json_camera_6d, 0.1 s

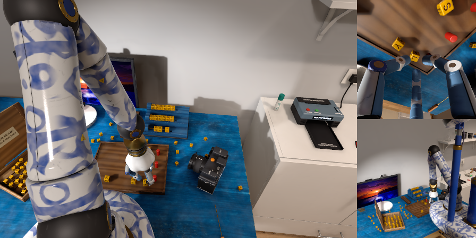R -116 200 766, 5 72 69, 99 -10 3, 25, tips 0 -21 146, 18 10 146, -18 10 147. Base. Camera 731, 3 -73 -68
{"arm": {"position": [-0.116, 0.200, 0.766], "rotation": [-0.088, -0.683, 0.725, 0.995, -0.096, 0.031], "gripper": 0.025, "thumb": [0.000, -0.021, 0.146], "index": [0.018, 0.010, 0.146], "middle": [-0.018, 0.010, 0.147]}, "base": [0.000, 0.000, 0.000]}

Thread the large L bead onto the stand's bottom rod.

{"arm": {"position": [-0.116, 0.203, 0.768], "rotation": [-0.090, -0.683, 0.725, 0.995, -0.097, 0.032], "gripper": 0.025, "thumb": [0.000, -0.021, 0.146], "index": [0.018, 0.010, 0.146], "middle": [-0.018, 0.010, 0.147]}, "base": [0.000, 0.000, 0.000]}
